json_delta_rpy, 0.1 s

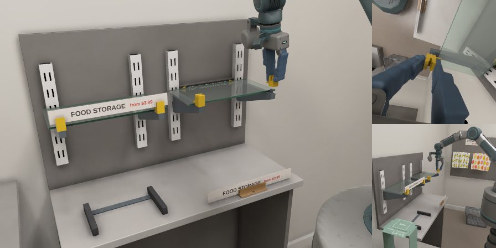R 711 53 332, 10 -13 -99, 90 43 4, 21. Base. Camera -379 381 602, 93 -3 -36, -5 -100 -2

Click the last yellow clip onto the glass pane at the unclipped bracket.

{"arm": {"position": {"x": 1.4, "y": 0.3, "z": -2.2}, "rotation": {"roll": 0.1, "pitch": -0.1, "yaw": -0.3}, "grip": 0.00}}
